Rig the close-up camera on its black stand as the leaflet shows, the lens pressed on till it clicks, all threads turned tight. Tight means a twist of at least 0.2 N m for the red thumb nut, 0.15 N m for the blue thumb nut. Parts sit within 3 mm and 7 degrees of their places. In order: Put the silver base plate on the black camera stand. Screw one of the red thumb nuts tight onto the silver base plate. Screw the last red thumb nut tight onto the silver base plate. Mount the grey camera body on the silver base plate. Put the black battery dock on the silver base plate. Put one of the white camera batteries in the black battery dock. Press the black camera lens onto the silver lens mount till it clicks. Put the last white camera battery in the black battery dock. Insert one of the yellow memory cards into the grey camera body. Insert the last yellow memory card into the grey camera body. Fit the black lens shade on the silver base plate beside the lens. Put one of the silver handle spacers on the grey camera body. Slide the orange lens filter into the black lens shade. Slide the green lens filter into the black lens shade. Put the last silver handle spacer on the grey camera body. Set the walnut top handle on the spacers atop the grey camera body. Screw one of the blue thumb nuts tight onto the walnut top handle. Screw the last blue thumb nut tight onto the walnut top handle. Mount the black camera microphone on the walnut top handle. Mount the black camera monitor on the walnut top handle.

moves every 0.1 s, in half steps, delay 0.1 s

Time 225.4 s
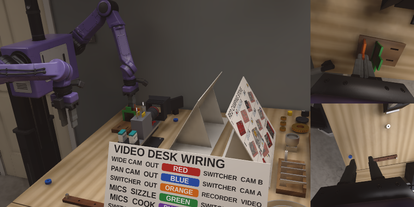C522 R403635526500600499591500460036e320573512 L453673653500600501456501410005e432542683

L500430500e466456534
L500406500e452446549
L500384500e441440560
L500372500e434442568
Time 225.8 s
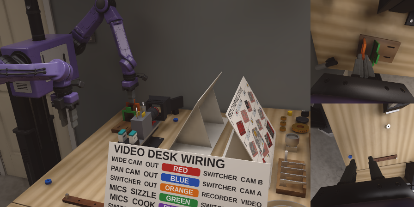C522 R403635526500600500591500460036e320573512 L453664653500600500456501410005e427537688

L500364500e430446567
L504364495e433454560
L516370482e452474552
L537382465500498500500e480492535
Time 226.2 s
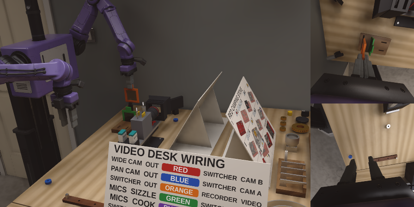C522 R402635526500600500591500460036e320573512 L454639653501600500456501410005e414526701

L560408445502496501500e514508498
L582436427e536520460
L595466414499494502500e554532431
L601486406e559544417
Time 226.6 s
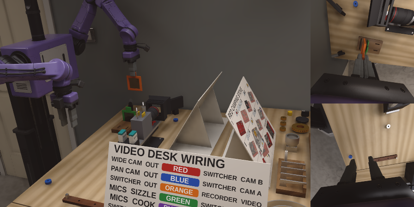C522 R402635526500600499591500460036e320573512 L461625646500600501457501410005e416527701

L601496406498494499500
L598500409498494499500
L585510420
L572522434498496499500
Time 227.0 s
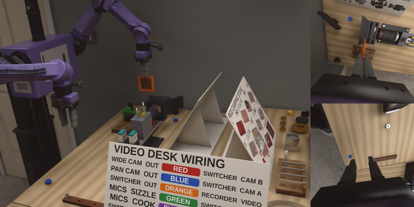C522 R403635526500600499591500460036e320573512 L478623630499600501460500408005e425535686

L546536457
L524542478
L509532495
L502518501
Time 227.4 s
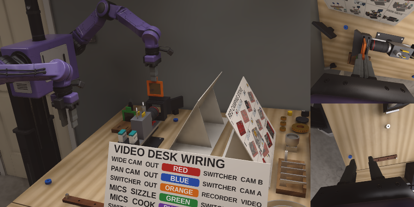C522 R403635526500600499591500460036e320573512 L487628621499600501461500408005e432544678

hold
hold
hold
L500506500
L502512501500500497500
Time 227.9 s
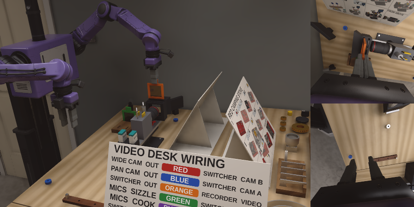C522 R403635526500600500591500460036e320573512 L487630621500600500461500408005e432545677

L500518503
L500518503
L500518500
L500514500
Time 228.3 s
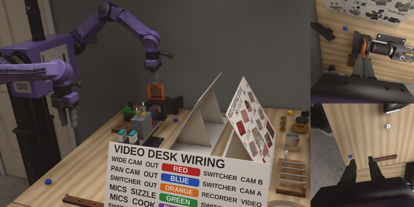C522 R402635526500600499591500460036e320573512 L487633622501600500461500408005e433546677

L500510500
hold
hold
hold
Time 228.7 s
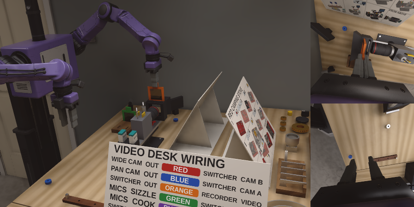C522 R402635526500600499591500460036e320573512 L487634622501600500461500408005e433546677

L500510500
L500522500e502506491
L500538500
L500548500
L500554500
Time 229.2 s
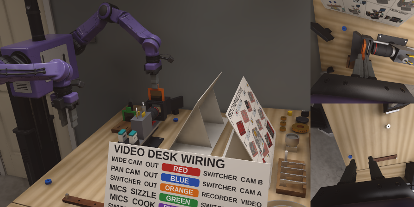C522 R402635526500600499591500460036e320573512 L487638622501600500461500408005e434548676

L500554500
L500552500
L500548500
L500540500
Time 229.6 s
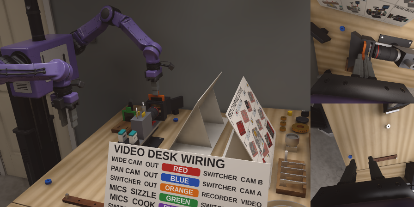C522 R403635526500600499591500460036e320573512 L487647622501600500461500408005e437552675

L500530500
L500518500
hold
hold
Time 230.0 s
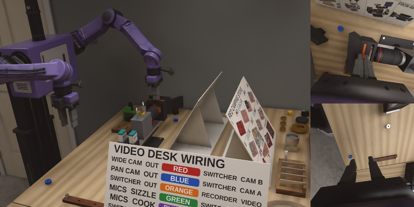C522 R402635526500600499591500460036e320573512 L487652622500600500461500408005e438554674

L500502500500500500510
hold
L500502500
hold
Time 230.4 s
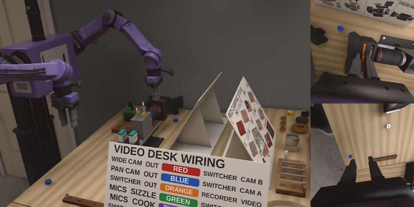C522 R403635526500600500591500460036e320573512 L487652622500600500461500408015e438555674

L499496502
L500482500
L500464500
L496442502e484466508
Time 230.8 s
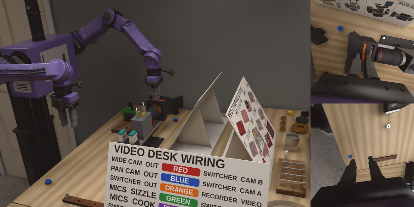C522 R402635526500600499591500460036e320573512 L487651622501600500461500408015e437553675

L485432509e476454514
L456450524500502500500e469442529
L422482541500504500515e467438543
L399508555e464438550
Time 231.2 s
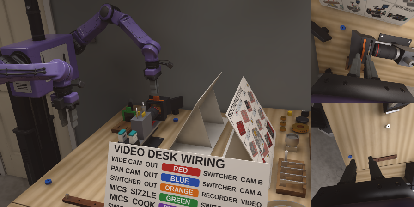C522 R403635526500600500591500460036e320573512 L483642624501600500461500408015e433545679

L389520561500504503500e462444549
L386524561500504503500e461450543
L388528560500506503500e461456538
L391534559502506501500
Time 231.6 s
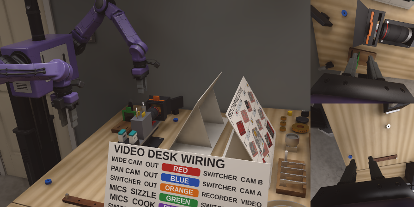C522 R402635526500600500591500460036e320573512 L466645633501600500459500409030e426536687

L399542555
L422558541502504501500
L449568526
L477570513
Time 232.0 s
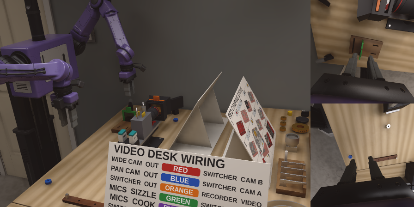C522 R402635526500600499591500460036e320573512 L450652642501600500456500410030e423533687

L491560505
L499538502
hold
hold
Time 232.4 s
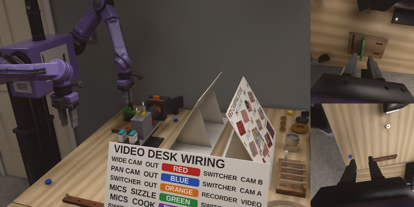C522 R403635526500600500591500460036e320573512 L448661643500600501456501410030e426536684

hold
L500500500
hold
L500510500
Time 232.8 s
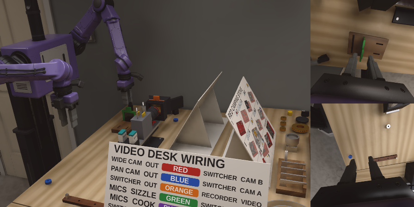C522 R402635526500600499591500460036e320573512 L448662643500600500456500410030e427537684

L499528502
L499544502
L500554500e517528462
L500550500
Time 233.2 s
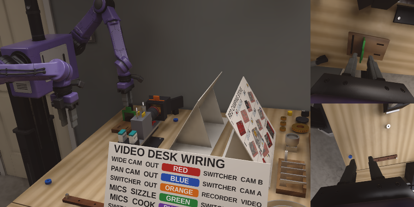C522 R402635526500600499591500460036e320573512 L448666643500600501456500410030e429540680

L500540500
L500524500498500499500
L500512500
hold
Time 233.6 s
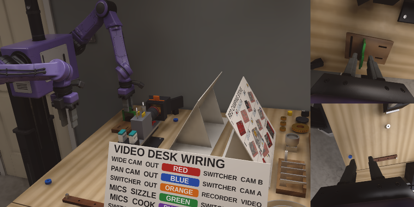C522 R403635526500600500591500460036e320573512 L448673643500600500456500410030e430543677

hold
hold
L500500500500500500470
hold
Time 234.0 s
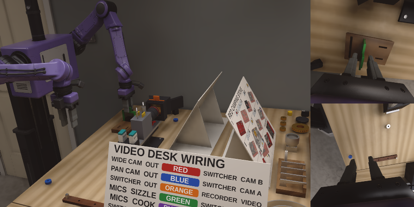C522 R402635526500600499591500460036e320573512 L448673643500600500456500410030e430543676

hold
hold
L500496500
L500482500
L500462500
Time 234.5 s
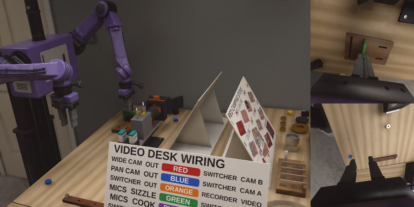C522 R402635526500600499591500460036e320573512 L448673643500600500456500410005e430543676

L500432500
L499408502
L499388502
L499376502e446442569
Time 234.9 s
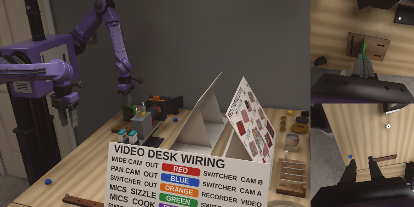C522 R403635526500600500591500460036e320573512 L448662643501600500456500410005e425535685

L500368500e439446569
L501364498e437452565
L504366495e450466570
L513368490e465480564
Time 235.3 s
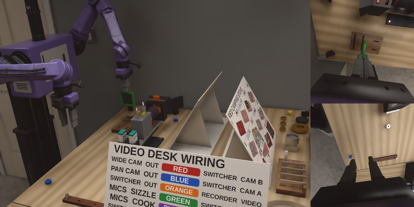C522 R402635526500600500591500460036e320573512 L448640643501600500456500410005e415527697

L534382476502498501500
L559400460502496501500
L583432443
L598460429500496500500
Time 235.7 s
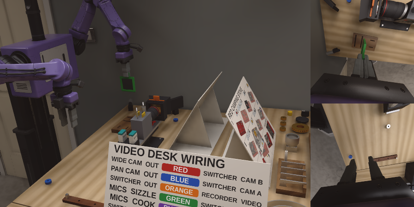C522 R402635526500600499591500460036e320573512 L453622640501600500456500410005e413526701

L609482422500496500500
L611496422498494499500e558550413
L610506424498494499500e556560409
L602516427498494499500e553568412
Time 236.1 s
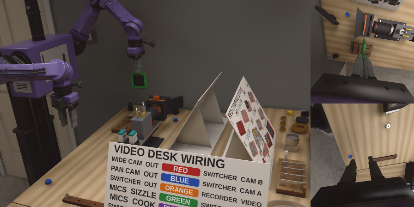C522 R403635526500600499591500460036e320573512 L472617626499600501459500409005e424534686

L580538443e547566430
L555558462
L530568481
L513560493
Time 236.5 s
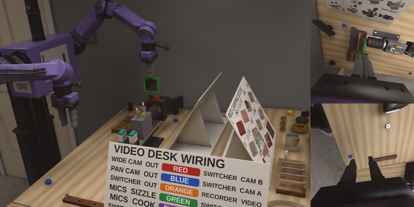C522 R403635526500600499591500460036e320573512 L484624617499600501461500408005e431544676

L503540500
hold
hold
hold
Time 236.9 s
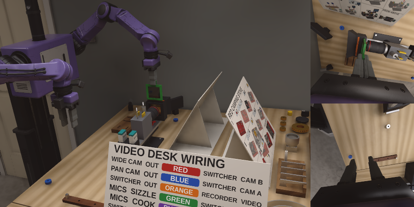C522 R403635526500600499591500460036e320573512 L485630617500600500461500408005e433546675

hold
hold
L499506502
L499512502500498497500
L499518502
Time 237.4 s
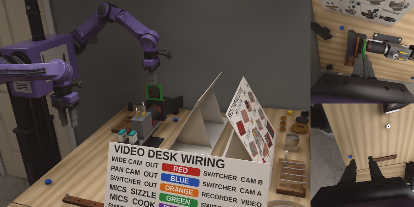C522 R403635526500600499591500460036e320573512 L485631617500600500461500408005e433546675

L502518501
L502516501
L500514500
L500510500
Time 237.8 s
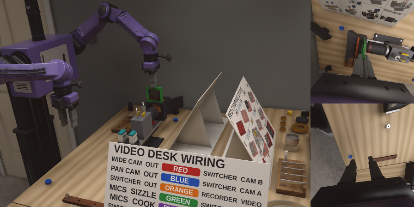C522 R402635526500600499591500460036e320573512 L485634617501600500462500408005e433547675

hold
hold
hold
L500510500
L500522500
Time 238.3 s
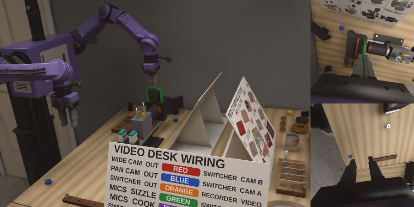C522 R402635526500600499591500460036e320573512 L485635617501600500462500408005e433547675

L500538500
L500548500
L499554502
L499554502
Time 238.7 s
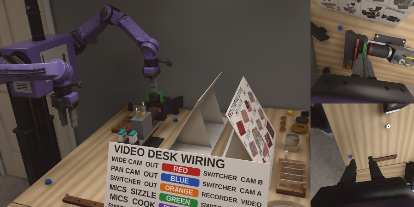C522 R402635526500600499591500460036e320573512 L485641617501600500462500408005e435550675

L500552503e509520489
L502550501
L500540500
L500530500
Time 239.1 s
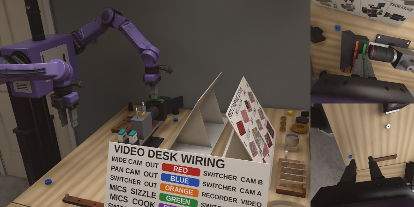C522 R402635526500600499591500460036e320573512 L485650617501600500462500408005e437554673

L500516500
hold
hold
R512490501500504500508 L500502500500500500510
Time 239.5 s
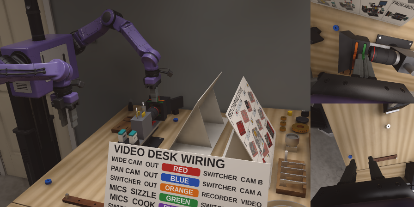C522 R402635526500600499591500460036e320573512 L485652617501600500462500408005e437555672

R524486501500512500500 L500500500
R550508501500522500500 L500484500
R569544503500532500500 L502462501
R584574502500538500500 L501436506
